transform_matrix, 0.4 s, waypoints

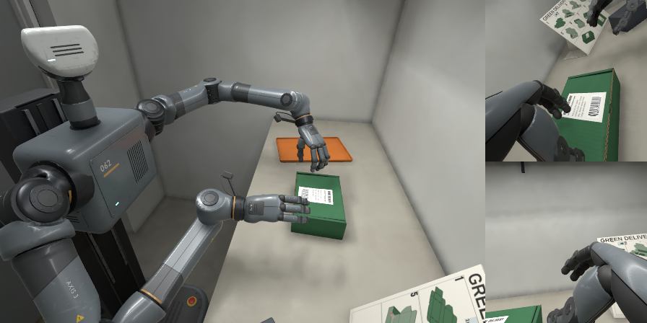R 579 26 1024, 69 52 -51, 73 -44 53, 60, tips 17 8 124, 27 84 125, 6 85 125, -16 85 121. L 627 295 999, 1 -7 -100, -61 79 -7, 60, tips 17 -9 123, 27 -85 125, 6 -86 125, -16 -85 121. Base. Camera 554 -488 1483, -18 83 -53, 98 19 -3
right matrix: -0.054 0.725 0.686 0.579 0.730 -0.440 0.523 0.026 0.681 0.529 -0.506 1.024; gripper: 0.060; thumb: 0.017 0.008 0.124; index: 0.027 0.084 0.125; middle: 0.006 0.085 0.125; ring: -0.016 0.085 0.121
left matrix: -0.790 -0.613 0.013 0.627 -0.612 0.787 -0.075 0.295 0.036 -0.067 -0.997 0.999; gripper: 0.060; thumb: 0.017 -0.009 0.123; index: 0.027 -0.085 0.125; middle: 0.006 -0.086 0.125; ring: -0.016 -0.085 0.121
base: 0.000 0.000 0.000

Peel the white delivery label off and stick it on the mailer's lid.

right matrix: -0.054 0.725 0.687 0.579 0.730 -0.441 0.523 0.026 0.682 0.529 -0.505 1.024; index: 0.027 0.085 0.125; ring: -0.016 0.086 0.121
left matrix: -0.652 -0.751 0.107 0.628 -0.758 0.643 -0.106 0.389 0.011 -0.151 -0.988 1.027; thumb: 0.017 -0.008 0.124; middle: 0.006 -0.085 0.125; ring: -0.016 -0.084 0.121
